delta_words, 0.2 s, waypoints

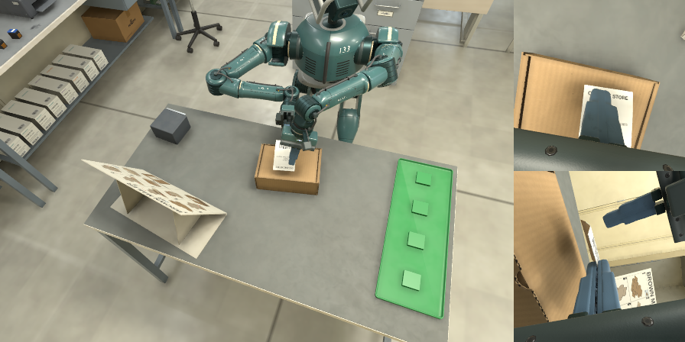R 16 916 742, -16 10 -98, -2 -99 -10, 0. L 35 897 638, -23 95 -22, -97 -20 17, 0. Base. Camera 1059, -8 83 56, 100 9 0

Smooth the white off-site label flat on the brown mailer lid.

R left 1 down 17 near 2 cw 1 close 1 L left 12 down 15 away 5 B500500500
